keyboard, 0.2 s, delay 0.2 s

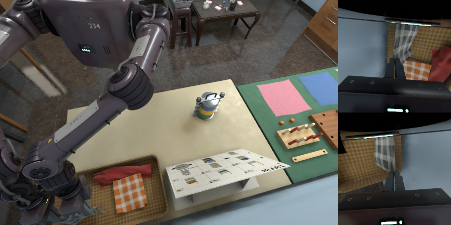R -388 667 -35, 11 90 -42, 22 -43 -88, 3. L -288 667 -9, 11 90 -42, -22 44 87, 3. Base. Camera 844, 1 86 51, 100 -1 0

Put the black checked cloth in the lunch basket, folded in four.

R> d4 f8 s16 k1 x2 L> d4 f8 s16 k1 x3
